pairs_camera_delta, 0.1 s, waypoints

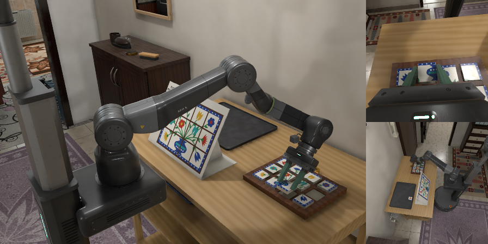R 368 216 1285, -49 87 2, -57 -34 75, 49. Base. Camera 854, -6 -89 -45

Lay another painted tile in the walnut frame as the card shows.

position x=+1 y=+7 z=-1 rotation rx=-0.2 ry=-0.9 rz=+0.3 grip=-10 | base forward=+0 left=+0 turn_left=+0.0
